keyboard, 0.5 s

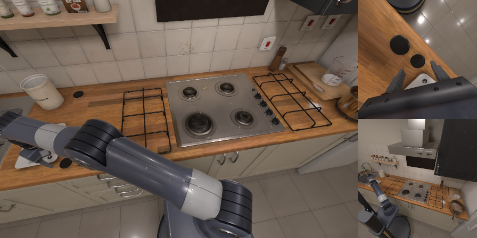R -502 602 272, 0 100 0, -32 0 -95, 70. Base. Head -10 52. Camera 675, 0 79 62, 100 0 0

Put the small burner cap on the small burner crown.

> a3 f25 w1
